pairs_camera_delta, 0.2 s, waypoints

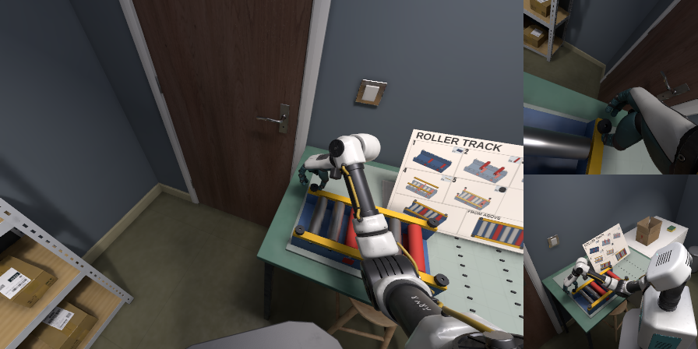R 170 33 752, 1 71 71, -79 -43 44, 38, tips 9 18 124, 24 70 125, 6 70 126, -10 40 66, -22 39 59. Base. Camera 653, 0 -71 -71

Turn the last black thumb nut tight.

position x=-11 y=+22 z=-21 rotation rx=-0.2 ry=-0.3 rz=+0.3 grip=-5 thumb thumb_x=+6 thumb_y=+5 thumb_z=+0 index index_x=+0 index_y=+0 index_z=+0 middle middle_x=+0 middle_y=+0 middle_z=+0 ring ring_x=+0 ring_y=+0 ring_z=+0 little little_x=+0 little_y=+0 little_z=+0 | base forward=+0 left=+0 turn_left=+0.0
